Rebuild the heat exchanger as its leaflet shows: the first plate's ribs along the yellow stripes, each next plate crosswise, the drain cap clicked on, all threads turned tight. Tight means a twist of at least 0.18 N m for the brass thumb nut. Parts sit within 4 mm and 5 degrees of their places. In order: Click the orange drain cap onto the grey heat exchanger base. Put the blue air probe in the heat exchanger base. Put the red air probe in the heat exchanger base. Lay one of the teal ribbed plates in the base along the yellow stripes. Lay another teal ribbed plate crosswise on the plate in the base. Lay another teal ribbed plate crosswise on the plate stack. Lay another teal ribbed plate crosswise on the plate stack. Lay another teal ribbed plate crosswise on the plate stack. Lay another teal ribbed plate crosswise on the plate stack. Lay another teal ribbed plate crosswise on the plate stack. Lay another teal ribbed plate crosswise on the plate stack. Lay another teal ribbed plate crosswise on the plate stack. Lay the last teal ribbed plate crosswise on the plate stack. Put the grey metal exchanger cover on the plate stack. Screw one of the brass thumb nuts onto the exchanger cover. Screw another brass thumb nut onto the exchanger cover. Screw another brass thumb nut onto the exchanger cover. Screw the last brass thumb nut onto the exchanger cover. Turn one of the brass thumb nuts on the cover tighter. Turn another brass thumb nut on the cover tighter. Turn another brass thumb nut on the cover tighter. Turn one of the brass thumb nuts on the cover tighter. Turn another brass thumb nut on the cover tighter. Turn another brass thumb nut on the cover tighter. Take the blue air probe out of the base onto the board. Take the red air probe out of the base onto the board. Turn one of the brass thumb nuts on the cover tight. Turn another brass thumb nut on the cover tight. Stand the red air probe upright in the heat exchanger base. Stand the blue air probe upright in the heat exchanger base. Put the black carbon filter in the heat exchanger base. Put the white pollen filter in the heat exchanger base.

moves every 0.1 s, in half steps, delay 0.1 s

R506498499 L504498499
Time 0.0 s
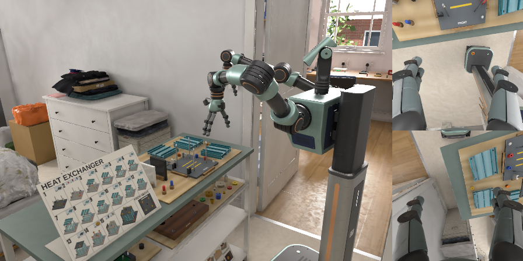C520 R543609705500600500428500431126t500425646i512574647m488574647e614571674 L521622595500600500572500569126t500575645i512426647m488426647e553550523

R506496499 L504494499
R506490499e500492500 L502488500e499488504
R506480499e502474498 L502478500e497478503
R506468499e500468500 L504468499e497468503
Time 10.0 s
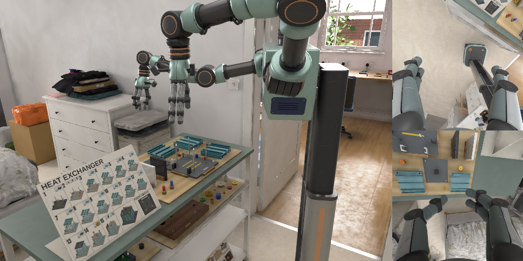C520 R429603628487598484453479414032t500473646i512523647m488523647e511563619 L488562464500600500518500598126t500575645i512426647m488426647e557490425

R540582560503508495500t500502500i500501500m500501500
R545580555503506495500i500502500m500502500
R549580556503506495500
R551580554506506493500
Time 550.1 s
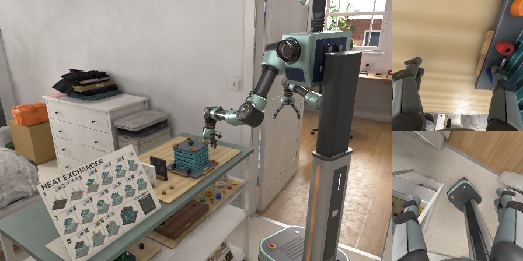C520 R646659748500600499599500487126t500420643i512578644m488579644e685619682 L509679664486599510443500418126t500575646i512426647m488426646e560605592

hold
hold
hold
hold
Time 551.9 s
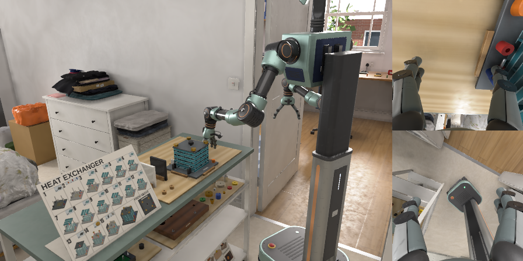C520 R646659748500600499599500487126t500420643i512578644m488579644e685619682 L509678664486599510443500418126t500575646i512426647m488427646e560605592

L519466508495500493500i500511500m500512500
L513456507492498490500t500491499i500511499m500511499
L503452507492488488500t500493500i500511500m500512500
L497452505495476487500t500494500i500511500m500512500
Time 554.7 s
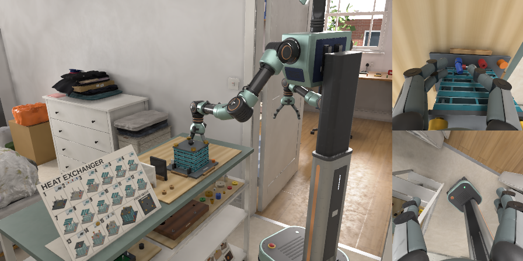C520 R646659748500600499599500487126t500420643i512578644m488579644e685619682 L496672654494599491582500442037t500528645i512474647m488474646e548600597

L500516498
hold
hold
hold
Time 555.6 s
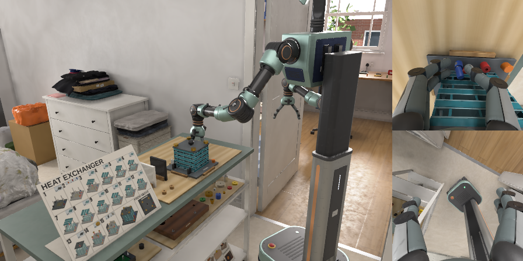C520 R646659748500600499599500487126t500420643i512578644m488579644e685619682 L495675654494599491582500442021t500519645i512482647m488481647e549601599

Lt500495498i500504499m500504499
Lt500493497i500505498m500505498
hold
Lt500493498i500505499m500504499
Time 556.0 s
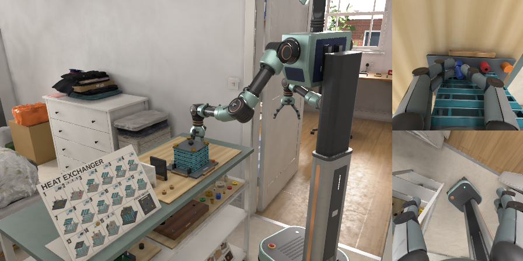C520 R646659748500600499599500487126t500420643i512578644m488579644e685619682 L495675654494599491582500442009t500514644i512488646m488488646e549601599

Li500503499m500504499
Lt500494498
Lt500494498i500502500m500505499
hold
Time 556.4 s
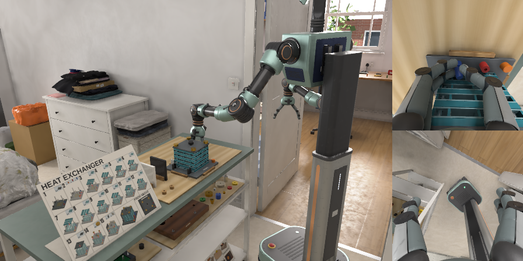C520 R646659748500600499599500487126t500420643i512578644m488579644e685619682 L496675654494599491582500442004t500512644i512492644m488489646e549601599

hold
Lt500494498i500501500m500506498
hold
L500496498
L500492498
L502490498t500495498m500505498
L502488498i500499500
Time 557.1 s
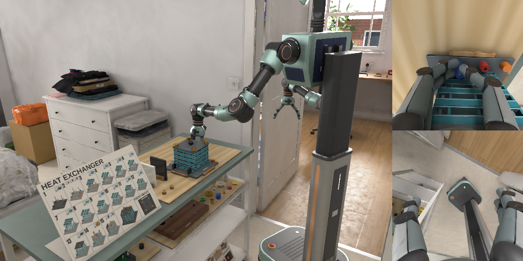C520 R646659748500600499599500487126t500420643i512578644m488579644e685619682 L495674654494599491582500442003t500511645i512494645m488489646e549601599

L502486498t500496499m500504499
L500484498t500497499m500503499
L500486498i500499501m500502500
L503486497m500501500
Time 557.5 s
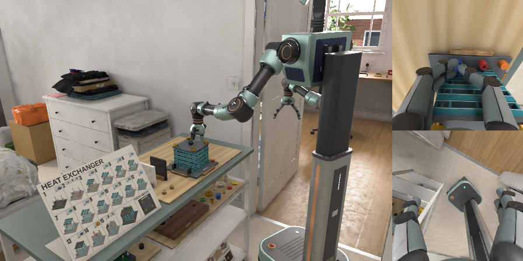C520 R646659748500600499599500487126t500420643i512578644m488579644e685619682 L495672654494599491582500442000t500509644i512493645m488491645e548600598

L503486497t500499500i500499501
L502486498t500503501i500497501m500497501
L504486501t500504502i500497501
L504490501
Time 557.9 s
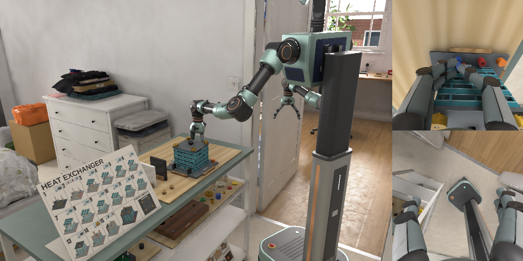C520 R646659748500600499599500487126t500420643i512578644m488579644e685619682 L495669654494599491582500442002t500510645i512491646m488491646e547599596

Lt500501501
L502496498
hold
hold
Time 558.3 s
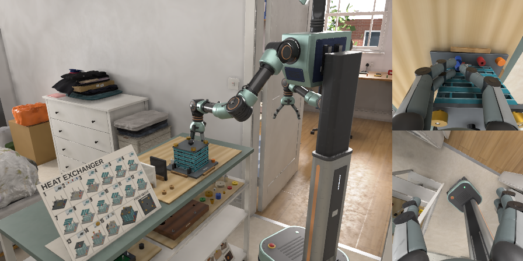C520 R646659748500600499599500487126t500420643i512578644m488579644e685619682 L495668654494599491582500442005t500512646i512490646m488489646e547599596

hold
hold
L504494501t500505499i500495500m500495500
L504490501t500513499i500486500m500487500
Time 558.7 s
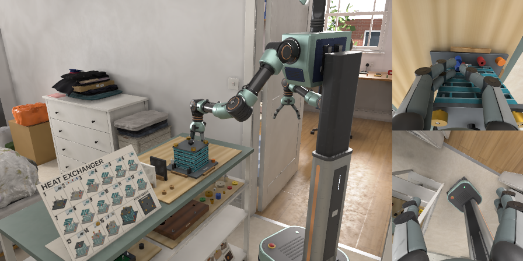C520 R646659748500600499599500487126t500420643i512578644m488579644e685619682 L495668654494599491582500442005t500512646i512490646m488489646e547599596

L502492498t500515500i500485500m500486500
hold
hold
hold
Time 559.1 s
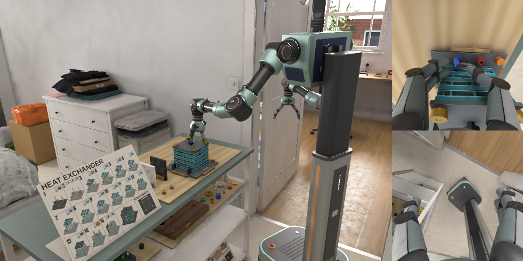C520 R646659748500600499599500487126t500420643i512578644m488579644e685619682 L495667654494599491582500442034t500526645i512475646m488476646e547598596

hold
hold
hold
hold
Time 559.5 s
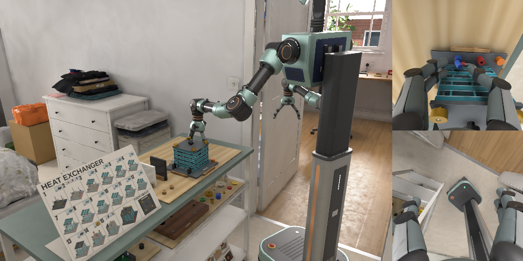C520 R646659748500600499599500487126t500420643i512578644m488579644e685619682 L495667654494599491582500442036t500527646i512474647m488474646e547598596

hold
hold
hold
hold
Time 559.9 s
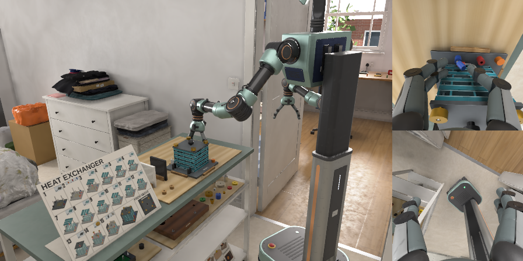C520 R646659748500600499599500487126t500420643i512578644m488579644e685619682 L495667654494599491582500442036t500527646i512474647m488474646e546598596

hold
hold
hold
hold
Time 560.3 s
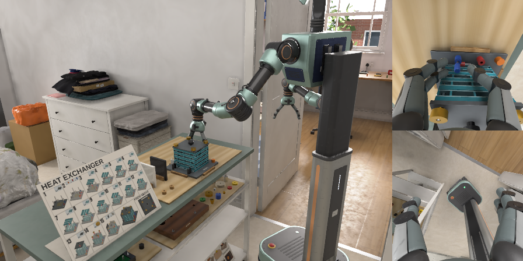C520 R646659748500600499599500487126t500420643i512578644m488579644e685619682 L495667654494599491582500442036t500527646i512474647m488474646e547598596

hold
hold
hold
hold
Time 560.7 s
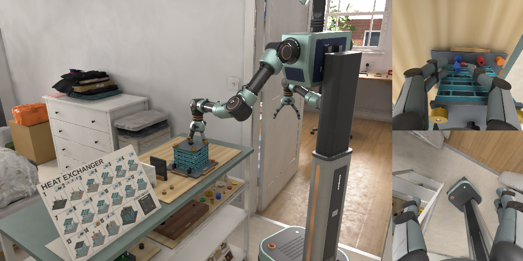C520 R646659748500600499599500487126t500420643i512578644m488579644e685619682 L495667654494599491582500442036t500527646i512474647m488474646e547598596

hold
hold
hold
hold
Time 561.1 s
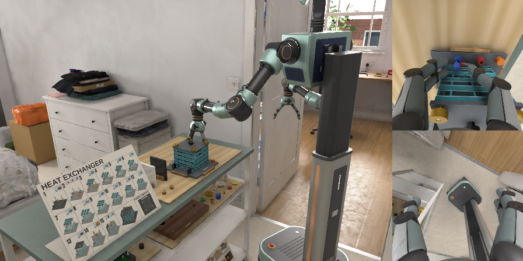C520 R646659748500600499599500487126t500420643i512578644m488579644e685619682 L495667654494599491582500442036t500527646i512474647m488474646e547598596

hold
hold
hold
hold
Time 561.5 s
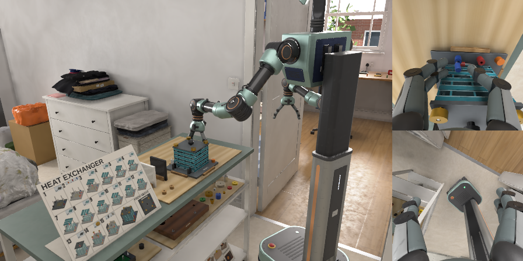C520 R646659748500600499599500487126t500420643i512578644m488579644e685619682 L495667654494599491582500442036t500527646i512474647m488474646e547598596

hold
hold
hold
hold
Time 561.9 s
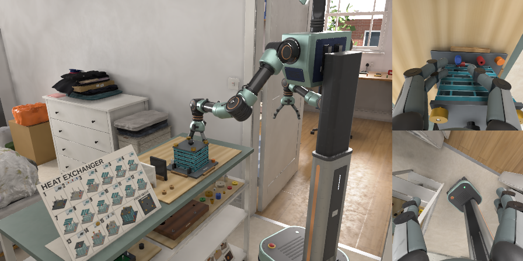C520 R646659748500600499599500487126t500420643i512578644m488579644e685619682 L495667654494599491582500442036t500527646i512474647m488474646e547598596

hold
hold
hold
hold
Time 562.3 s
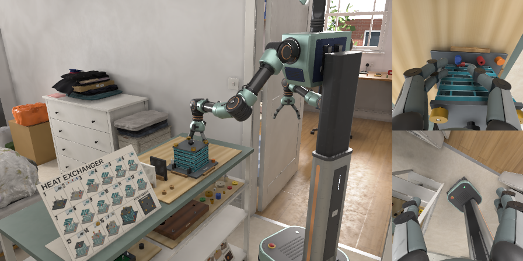C520 R646659748500600499599500487126t500420643i512578644m488579644e685619682 L495667654494599491582500442036t500527646i512474647m488474646e547598596

hold
hold
hold
hold
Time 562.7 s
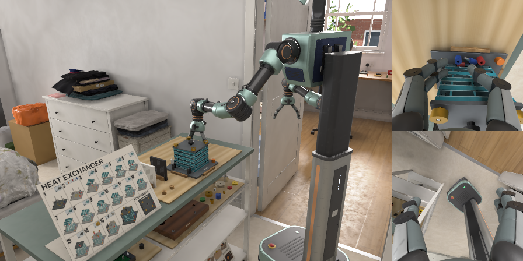C520 R646659748500600499599500487126t500420643i512578644m488579644e685619682 L495667654494599491582500442036t500527646i512474647m488474646e547598596

hold
hold
L495496503499500506500t500506500i500494500m500494500
L488494508497500512500t500514500i500486500m500485500
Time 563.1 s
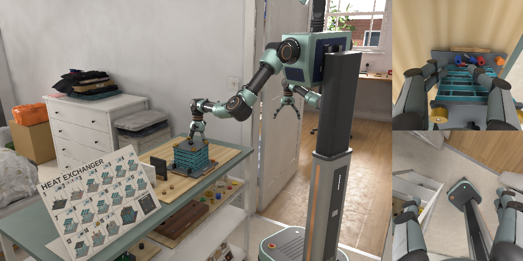C520 R646659748500600499599500487126t500420643i512578644m488579644e685619682 L495667654494599491582500442036t500528646i512474647m488474646e547598596

L487494512497500514500t500521500i500478500m500478500
L487496512497500514500t500525500i500474500m500474500
L487496512497502514500t500524500i500473500m500476500
L486496509497502514500t500528499i500474500m500472500
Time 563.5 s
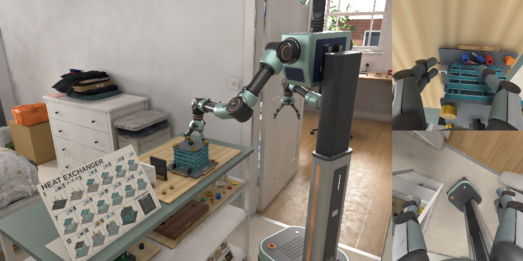C520 R646659748500600499599500487126t500420643i512578644m488579644e685619682 L491667656484598489581507442085t500552646i512449647m488450647e548600599

L488500508497500512500t500517500i500484500
L488504508498500508500i500490499
L490508508499500504500t500505499
L490512508t500503500
